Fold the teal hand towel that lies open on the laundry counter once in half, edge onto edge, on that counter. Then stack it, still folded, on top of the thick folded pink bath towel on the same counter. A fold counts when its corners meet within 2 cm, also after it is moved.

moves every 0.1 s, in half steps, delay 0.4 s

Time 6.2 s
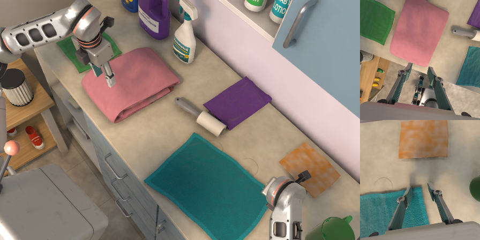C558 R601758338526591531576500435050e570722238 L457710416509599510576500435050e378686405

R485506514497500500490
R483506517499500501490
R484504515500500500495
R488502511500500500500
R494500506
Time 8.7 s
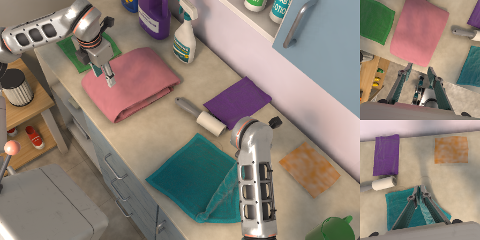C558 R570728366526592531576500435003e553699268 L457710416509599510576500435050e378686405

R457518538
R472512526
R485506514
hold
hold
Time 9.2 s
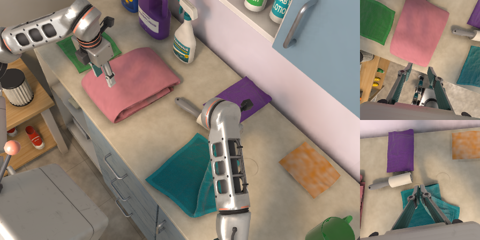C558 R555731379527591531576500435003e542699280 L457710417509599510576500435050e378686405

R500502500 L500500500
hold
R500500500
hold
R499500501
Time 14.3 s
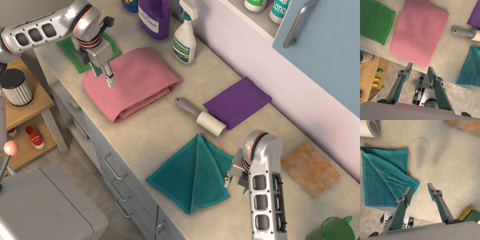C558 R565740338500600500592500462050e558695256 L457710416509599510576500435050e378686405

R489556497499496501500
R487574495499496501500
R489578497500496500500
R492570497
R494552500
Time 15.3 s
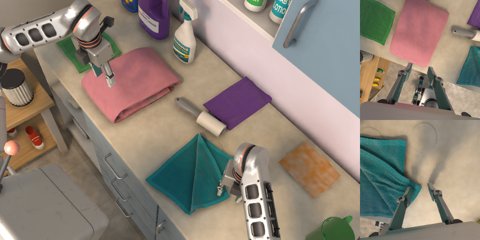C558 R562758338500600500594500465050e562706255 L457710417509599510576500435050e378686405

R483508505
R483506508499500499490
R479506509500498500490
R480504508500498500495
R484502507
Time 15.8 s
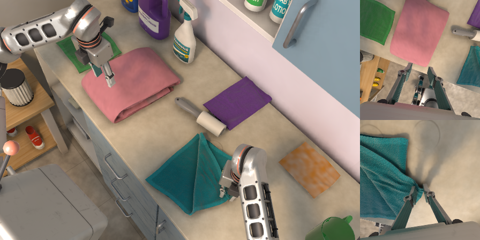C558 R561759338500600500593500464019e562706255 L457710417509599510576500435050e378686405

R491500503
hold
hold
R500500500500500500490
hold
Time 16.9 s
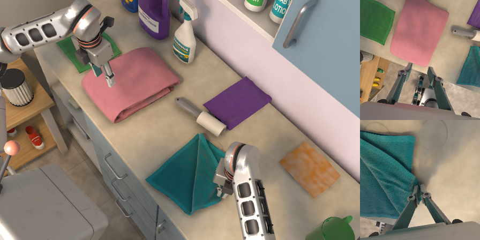C558 R557759340500600500594500465003e562706256 L457710416509599510576500435050e378686405

R456426509500486500500
R440424513499482501500
R426426515499478501500
R413440519500474500500e465462533
R403454520500470500500e465474536
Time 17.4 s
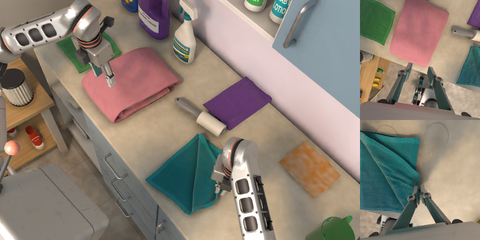C558 R553750341500600500595500469003e559699258 L457710416509599510576500435050e378686405

R396474521500468500500
R396490521500468500500
R406504520500472500500
R422510516499476501500
R443510510499482501500
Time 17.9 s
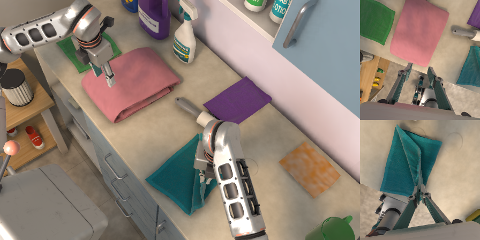C558 R535736344500600500599500487003e551691265 L457710416509599510576500435050e378686405

R463508507501488501500
R480504505501494501500
hold
hold
hold
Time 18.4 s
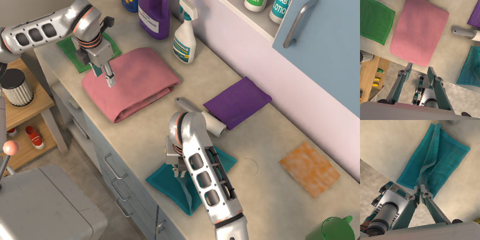C558 R518737348500600499600500505003e546691272 L457710417509599510576500435050e378686405

hold
hold
hold
hold
hold
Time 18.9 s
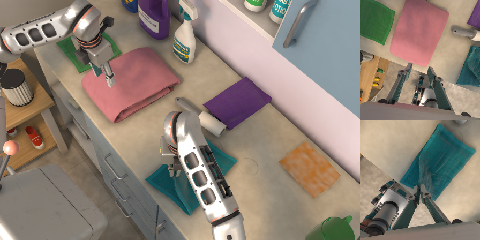C558 R516737348500600499600500507003e546691272 L457710417509599510576500435050e378686405

hold
R492494500
R483490500
R467494503
R455506504
R446532507
R447554508
R453568509
R462572509
R470568506e502554520
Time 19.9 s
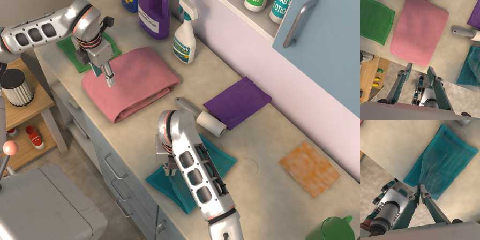C558 R510737349500600499600500507003e543691275 L457710416509599510576500435050e378686405

R476562506
R484548504
R489532503
hold
hold
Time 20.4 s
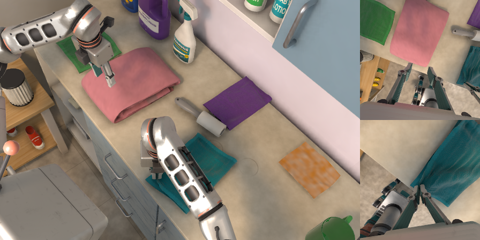C558 R501751350500600499600500507003e543702280 L457710416509599510576500435050e378686405

hold
hold
R500500500
R500500500500500500540
R500498500500500500540
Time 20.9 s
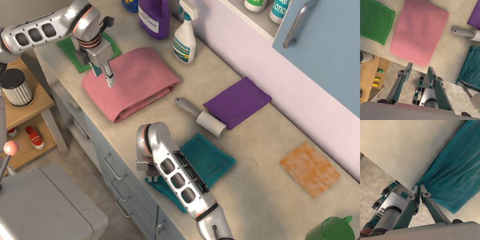C558 R499757351500600500600500507003e543705281 L457710416509599510576500435050e378686405

R500494500500500500540
R500492500500500500526
R500490500
R500492500 L506502497
R500486500 L513506493
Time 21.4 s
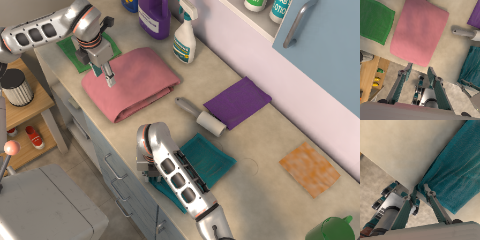C558 R499757351500600499600500507046e543705281 L457710417509599510576500435050e378686405

R501470499501498501500 L527514485
R501454499504496502500 L542520477
R504446496508490503500 L560530468
R506452494513484505500 L576538461500502500500
R509468492518478508500 L590546453
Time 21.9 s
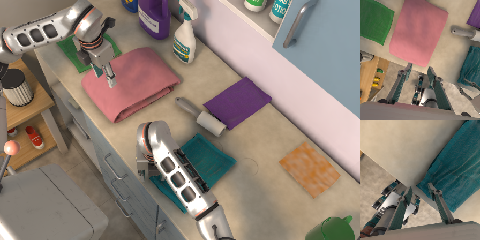C558 R499753351500600500600500507050e543703280 L459711416509599510576500435050e379687406

R512484492524472511500 L600550449500504500500
R513494488525470512500 L605552445
R513498488528468512500 L606552443500504497500
R513500488528468512500 L606552443500504497500
R513500488528468512500 L606552444
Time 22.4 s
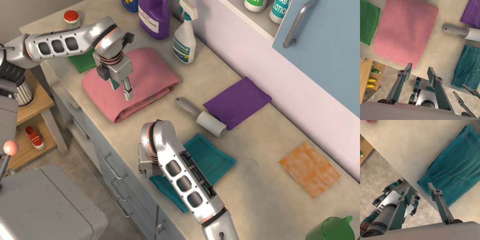C558 R500745350495599510598503520050e548701274 L476719407508599510575500434050e394690406

R513500488528468512500 L608554442501504499500e601534476
R513500488528466512500 L606554443
R513500488527466513500 L606554443501504499500
R512500486527468513500e531568449 L605552445499504499500
R510500488525470512500 L598548449
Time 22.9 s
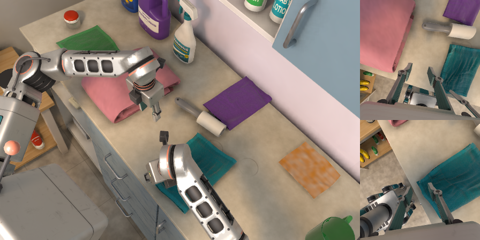C558 R503744347481594528590505544050e559712263 L499731395509599510574500432050e416695403

R509500489522474509500 L585542456500502497500
R507500493518480508500 L565530466
R506500495511486506500 L542520477501502499500
R503500497 L522512488
L510506496
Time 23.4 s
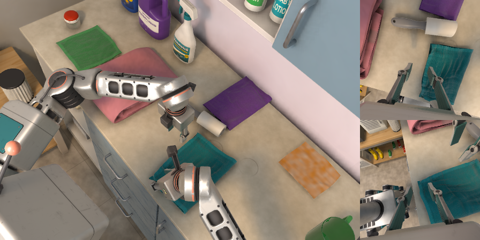C558 R506744344465585539577501564050e566725252 L521742383509599510572500431050e436701394

hold
hold
L500500500
R499502501
R493510504
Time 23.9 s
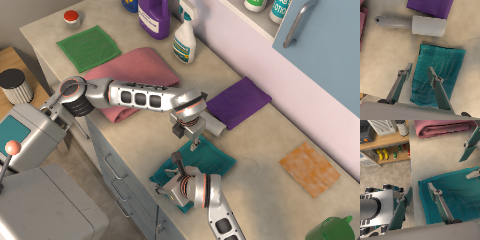C558 R507744344461582541572500569050e567728249 L527745380509599510571500430050e441703390

R486520508
R476536512
R470544518
R467544515501502501500
R467538512
R467528506
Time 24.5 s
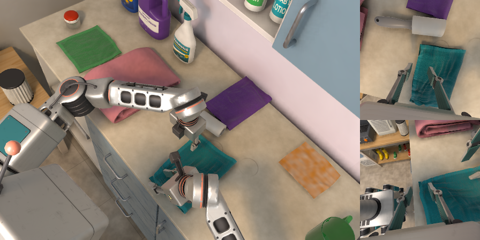C558 R504747345461582541572500569050e566730251 L527745380509599510571500430050e441703390

R467520501
R472512499
R475510496
R480510497
R486506497
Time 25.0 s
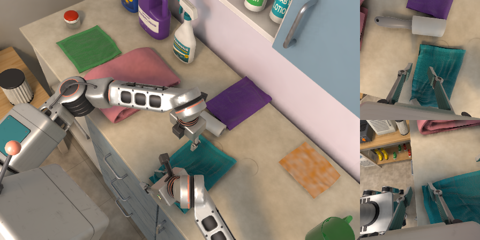C558 R497755347460582542573500568050e564735254 L527745380509599510571500430050e441703390

R493492498
R501478499 L500502500
R516470496 L500506500
R534470492 L500514500499500499500
R556478486 L500524500
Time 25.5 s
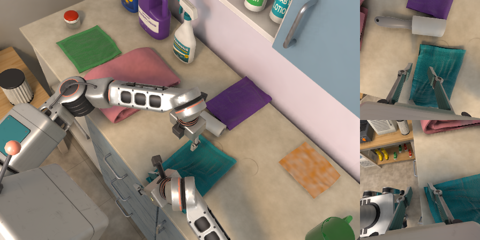C558 R493756346461582542573500568050e563736255 L527745380509599510571500430050e441703390

R568488485 L501530501
R563494485 L501528501
R551498487 L500522500
R529498492
R514500498 L499506501
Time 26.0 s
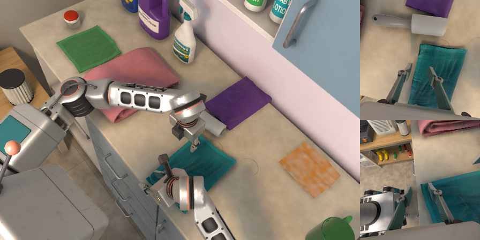C558 R501751345460582542573500568050e566732250 L527748380510599510571500430050e441706392

hold
hold
R500500500
R497498503500500500460 L500500500
R481494515500498497500
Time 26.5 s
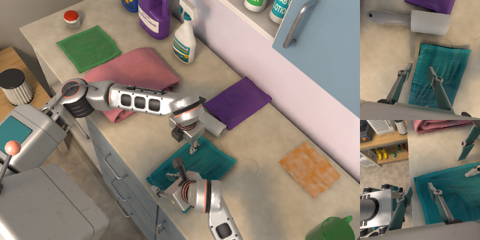C558 R508751343460582542573500568050e567732246 L527751380510599510571499430050e441707392

R462492530500498497460
R452496540500498497467
R452504540500500500500
R467514529e481514535
R481522515
R493530507
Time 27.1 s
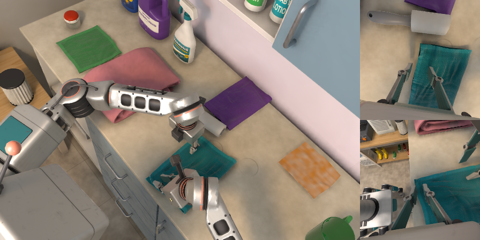C558 R504750346461582542572499569005e565730252 L527751380510599510571500430050e441707392

R494530503
R490528501
R486520500
R482516498
R482514498
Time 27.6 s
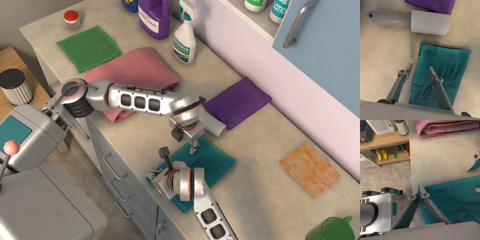C558 R498754351461582541572500569000e563734256 L527751380510599510571500430050e441707392

R486510500
R492504500
R497488500
R503470497500500500540
R523458486500500500540
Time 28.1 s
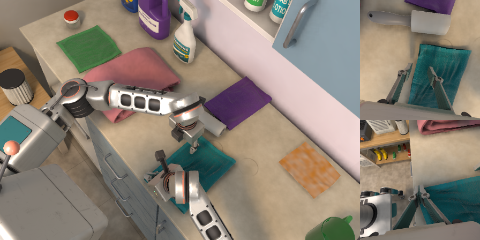C558 R495758351461582542572499569000e562736257 L527751380510599510571499430050e441707392

R545456472500500500540
R563472459500500500532
R568488455
R549500467
hold
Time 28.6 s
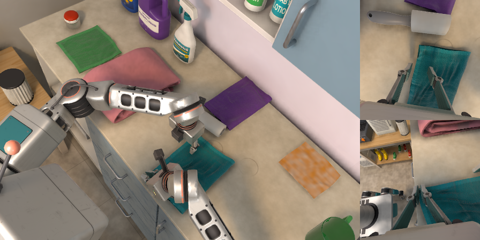C558 R497753349461582542572499569031e563732255 L527751380510599509571499430050e441707392

hold
hold
hold
R483498514489500491500 L493508498
R465498527476500481500 L486516500
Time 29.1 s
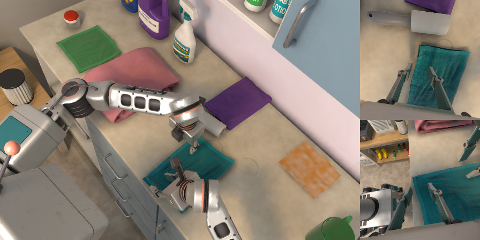C558 R507751343461582542572499569050e567732247 L527751380510599510571499430050e441707392

R448500535468500472500 L486528502
R444508534467500468500 L491534503
R450520520468502469500 L499534499e500528506
R459528509471502470500 L501526499e503524503
R466530493481500480500 L500516500
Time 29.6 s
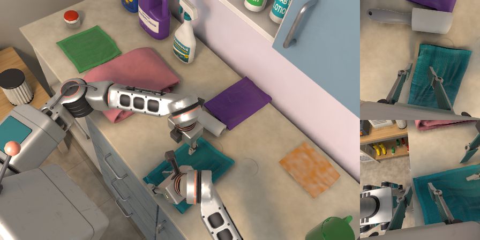C558 R502750346468589532572501569050e563723257 L525753380510599510571499430050e439709394

R472526485490500490500
R475520480497500497500 L500510500501500501500
R472512479
R467506479
R467504479
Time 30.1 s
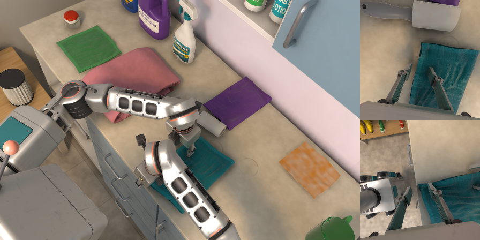C558 R493756348486598515572500569050e552711272 L525757380511599509571499430050e439713394

R467504476e496512507
R468502478
R472492479
R484478483501500501500 L499508501
R509462489510500510500 L499498501
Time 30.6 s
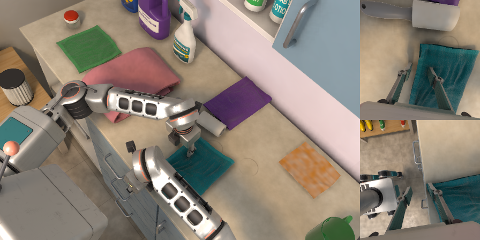C558 R486757343486598515573500569050e552712273 L525758380511599509571499430050e439713394

R534452495519500520500 L499486501
R569462503529500528500 L500474500
R595480510532500531500 L500466500
R604498517532500531500 L500470500
R596510520530500529500 L500482500
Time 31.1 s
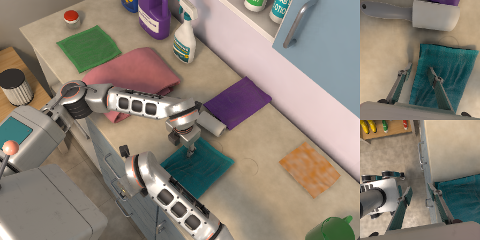C558 R485752340481596520573500569050e555714270 L525757380511599509571499430050e439712394

R566512515522500520500
R532508508 L500498500
hold
hold
hold
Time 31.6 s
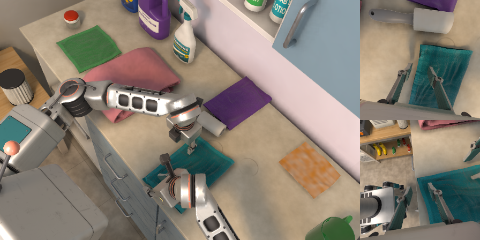C558 R504751343461583540572500569050e566731249 L525752380510599510571500430050e439708393

hold
hold
hold
L499502501
hold
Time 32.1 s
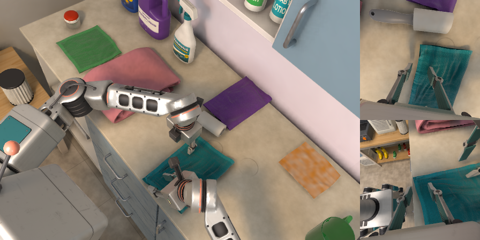C558 R505751343461582542573500569050e567732248 L525752380510599510571500430050e439708393

hold
hold
hold
R503512500 L501512499
R504524502 L503524497
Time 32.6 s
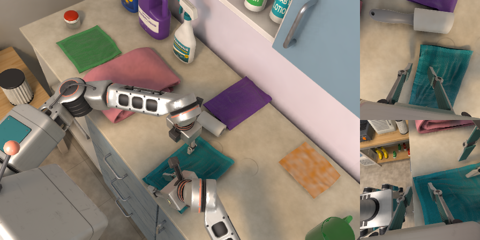C558 R505751343461582542572500569050e566732248 L525752380510599510571500430050e439708393

R504534502 L503534497
R503536503 L503534500
R501528501 L500526500
R501520501500500500485 L500518500500500500485
R506510506 L504512496
R510510510499500501470 L510512490499500501470
